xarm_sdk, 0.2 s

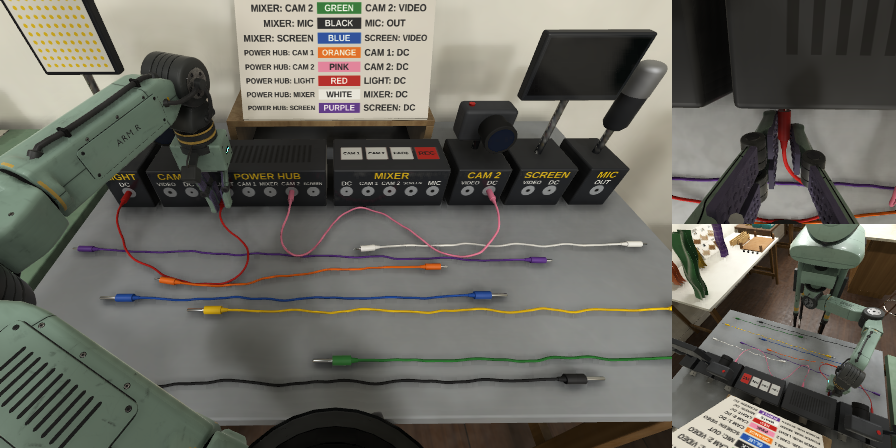R 737 232 879, 6 0 -100, 1 -100 0, 11. Base. Head 0 46. Camera 237 0 1323, 70 0 -72, 0 -100 0
arm.set_servo_cartesian([736.6, 231.7, 878.8, 180.0, -3.2, 0.8])
arm.set_gripper_position(75)
base.move(0.0, 0.0, 0.0)
head.move(-0.1, 45.9)

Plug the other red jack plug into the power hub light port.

arm.set_servo_cartesian([743.6, 231.6, 878.5, 180.0, -3.3, 1.0])
arm.set_gripper_position(0)
head.move(-0.1, 45.8)
